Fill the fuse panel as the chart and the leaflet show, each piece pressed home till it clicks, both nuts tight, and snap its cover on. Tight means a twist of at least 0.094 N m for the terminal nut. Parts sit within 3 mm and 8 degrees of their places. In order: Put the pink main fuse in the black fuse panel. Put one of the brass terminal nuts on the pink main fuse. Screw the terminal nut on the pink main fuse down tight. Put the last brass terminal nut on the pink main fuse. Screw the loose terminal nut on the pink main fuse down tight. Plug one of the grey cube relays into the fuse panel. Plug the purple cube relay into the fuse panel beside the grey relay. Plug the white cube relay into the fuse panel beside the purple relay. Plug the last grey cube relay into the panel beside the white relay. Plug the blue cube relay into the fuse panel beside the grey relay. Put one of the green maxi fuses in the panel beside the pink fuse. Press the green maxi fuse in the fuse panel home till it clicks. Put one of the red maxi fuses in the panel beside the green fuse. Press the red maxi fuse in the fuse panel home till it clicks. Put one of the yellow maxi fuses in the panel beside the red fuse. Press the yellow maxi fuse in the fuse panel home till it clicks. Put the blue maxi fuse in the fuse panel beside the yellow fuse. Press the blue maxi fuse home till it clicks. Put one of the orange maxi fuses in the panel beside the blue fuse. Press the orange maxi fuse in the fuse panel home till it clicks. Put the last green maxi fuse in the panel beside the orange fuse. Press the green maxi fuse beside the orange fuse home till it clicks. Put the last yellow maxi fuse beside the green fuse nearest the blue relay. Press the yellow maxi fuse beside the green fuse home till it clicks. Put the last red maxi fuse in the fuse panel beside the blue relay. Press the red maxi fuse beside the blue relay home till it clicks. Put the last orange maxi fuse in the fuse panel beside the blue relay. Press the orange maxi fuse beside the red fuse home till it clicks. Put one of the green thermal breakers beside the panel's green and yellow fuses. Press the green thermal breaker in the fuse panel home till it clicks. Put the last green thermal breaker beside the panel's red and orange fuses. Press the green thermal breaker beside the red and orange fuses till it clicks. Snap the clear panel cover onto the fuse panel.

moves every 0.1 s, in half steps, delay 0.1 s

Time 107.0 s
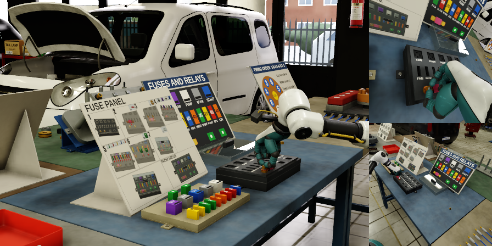C511 R560604597500600500461500592002t518534606i518558608m506545563r490543556l478541551e648571584

R502490499500408500500t500496500i500504500
R502490499501384502500
R500492500501380502500t500499500i500503500m500500501r500499501l500500501
R498496499501380502500m500499505r500498504l500500503
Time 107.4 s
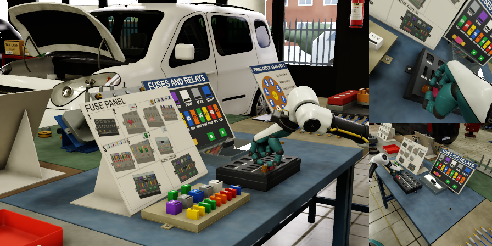C511 R560603597500600500414501551007t518531607i518562608m506545563r490543556l478541551e657580593

R498494499501380502500m500500506r500499503l500499503
R499494496501380502500m500500506r500499506l501498505
R499494496498380501500m500500506
R499494496498380499500r500500503l500500503
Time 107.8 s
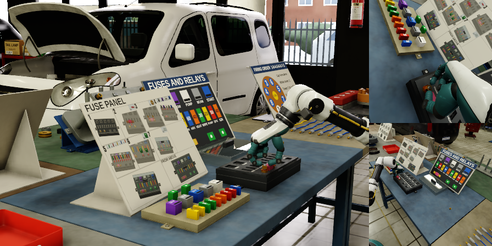C511 R559603597500600501405500469007t518531606i518563608m506544570r490541562l479540556e655580610

R501494498498382499500m500500503r500500502l500500502
R501494498498382501500r500500502l500500502
R501494498498388501500
R501494496498404499500r500499501
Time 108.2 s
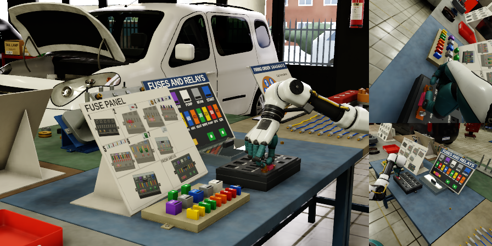C511 R559603597499600501458501409007t518531606i518563608m506544574r490541565l478539559e642568617

R503496495498422499500r500499501
R503502497500436500500
R504502499500444500500
R503498497500462500500
